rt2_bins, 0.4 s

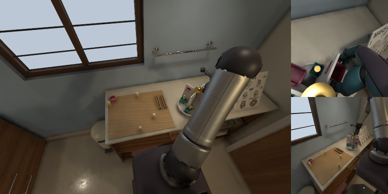R 484 -393 193, 3 24 -97, 50 -84 -19, 41, tips 15 20 124, 24 76 125, 6 76 125, -10 43 56, -22 42 51. Base. Head -11 52. Camera 16 137 852, 60 -12 -79, -20 -98 0

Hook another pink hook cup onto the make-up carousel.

0 130 128 123 124 126 136 185 128 128 128 128 128 128 128 128 128 128 128 128 128 128 128 128 128 128 128 128
